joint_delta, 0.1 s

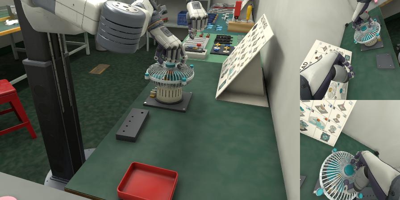R joints 74 17 -92 121 41 -107 114, 428 -1 144, -2 2 -100, 96 -26 -3, 38, tips 15 10 114, 16 83 115, 6 44 74, -9 40 65, -22 40 59. L joints 71 76 -76 118 98 -53 -24, 459 258 192, 1 0 -100, -50 87 0, 0, tips 15 -37 125, 16 -56 126, 6 -43 74, -10 -40 66, -21 -39 60. Torso joints 730. Base. Camera 628 -820 459, -28 83 -48, 95 32 0

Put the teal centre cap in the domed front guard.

R521500493501524508509503t500500499i499505501m500500500r500500500l501500501 L501500501500500499501500t500500500i500500500m500500499r500500500l500500500 B500500500
